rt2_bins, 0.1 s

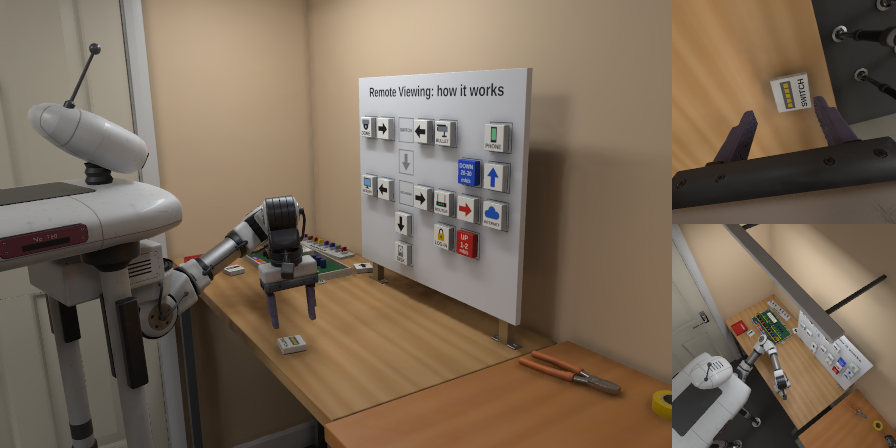R 403 -309 67, 7 -2 -100, -89 44 -7, 68. Base. Camera -317 -1136 523, 70 68 -23, 69 -72 -3

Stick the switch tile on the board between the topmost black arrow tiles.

0 128 129 127 129 131 129 98 128 128 128
